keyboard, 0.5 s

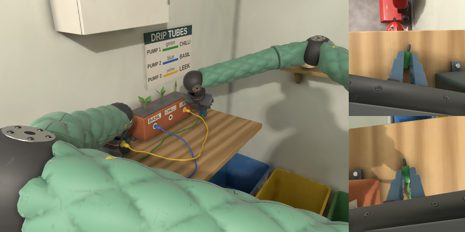R 129 515 1116, 25 86 44, 87 0 -49, 13. L -245 518 638, -39 87 -30, -61 0 79, 12. Base. Camera 541, 0 43 90, 100 0 0

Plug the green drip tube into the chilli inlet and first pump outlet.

R> a11 r38 s12 q19 x13 L> d2 r24 w6 e17 x12
